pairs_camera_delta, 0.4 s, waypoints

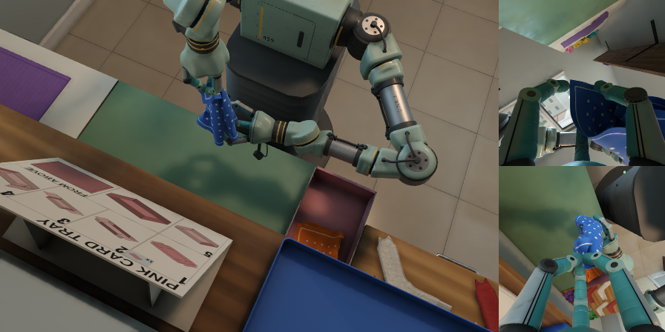R -91 -173 922, -3 39 92, 99 -12 8, 0, tips 0 -8 147, 7 5 147, -6 1 147. L -78 -126 1155, -97 -21 15, -25 89 -38, 45, tips 0 30 147, 27 -15 147, -27 -16 146. Base. Camera 1191, 3 -39 -92

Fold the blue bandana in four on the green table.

R: position x=+0 y=+0 z=+0 grip=+34 thumb thumb_x=+0 thumb_y=+26 thumb_z=-18 index index_x=-31 index_y=-19 index_z=-27 middle middle_x=+31 middle_y=-15 middle_z=-27 | L: position x=-3 y=-4 z=+1 rotation rx=-0.1 ry=-0.2 rz=+0.6 grip=-14 thumb thumb_x=+0 thumb_y=-8 thumb_z=+0 index index_x=-7 index_y=+4 index_z=+0 middle middle_x=+6 middle_y=+3 middle_z=+0 | base forward=+0 left=+0 turn_left=+0.0
